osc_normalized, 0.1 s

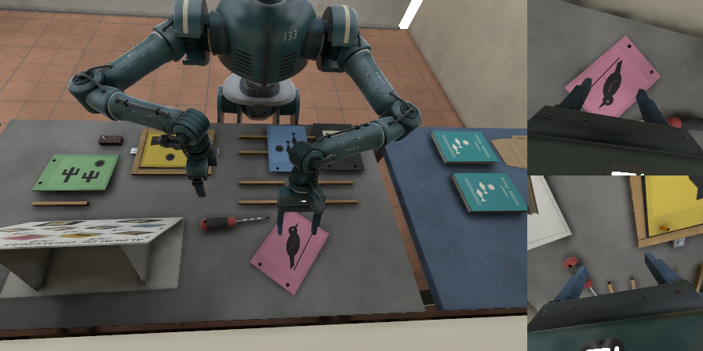R 423 -171 953, 0 -1 -100, -100 0 0, 100. L 576 86 946, 50 2 -86, 1 -100 -1, 80. Base. Camera 797 -51 1583, -52 7 -85, 2 100 7

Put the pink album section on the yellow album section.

[0.000, 0.000, 0.000, 0.000, 0.000, 0.000, -0.82, 0.004, 0.004, -0.025, 0.000, 0.000, 0.000, -0.45, 0.000, 0.000, 0.000]
